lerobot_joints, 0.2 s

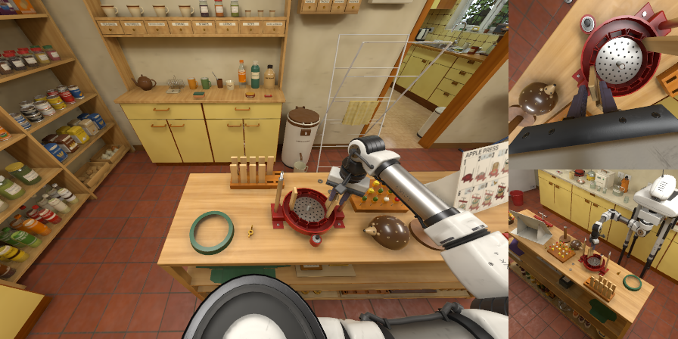R joints 93 92 -85 109 -86 94 -135, 613 -293 171, 0 0 -100, 48 87 0, 24. Torso joints 671. Base. Head 0 44. Camera 252 0 666, 72 0 -69, 0 -100 0
{"j1.pos": 92.8, "j2.pos": 92.0, "j3.pos": -85.0, "j4.pos": 109.0, "j5.pos": -86.4, "j6.pos": 93.8, "j7.pos": -134.7, "grip.pos": 22, "t1.pos": 670.5, "forward.pos": 0.0, "left.pos": 0.0, "turn_left.pos": 0.0, "pan.pos": 0.0, "tilt.pos": 44.0}

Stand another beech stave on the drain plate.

{"j1.pos": 92.7, "j2.pos": 93.5, "j3.pos": -83.2, "j4.pos": 108.5, "j5.pos": -84.4, "j6.pos": 95.1, "j7.pos": -134.7, "grip.pos": 22, "t1.pos": 670.6, "forward.pos": 0.0, "left.pos": -0.1, "turn_left.pos": 0.0, "pan.pos": 0.0, "tilt.pos": 44.0}
